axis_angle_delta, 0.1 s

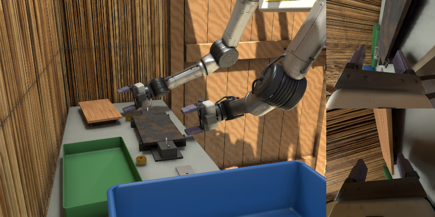R 540 -432 892, 96 14 -23, -23 -3 -97, 76. L 348 -119 889, 98 -1 -18, -18 0 -98, 71. Base. Camera 657 845 1265, -21 -93 -31, -97 23 -2

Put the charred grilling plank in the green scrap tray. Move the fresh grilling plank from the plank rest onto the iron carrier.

right position: 0.2 -0.1 -0.5; rotation: -0.17 -0.98 -0.14 1.0
left position: 0.0 -0.1 -0.3; rotation: 0.57 -0.82 0.05 0.4
base: 0.0 0.0 0.0
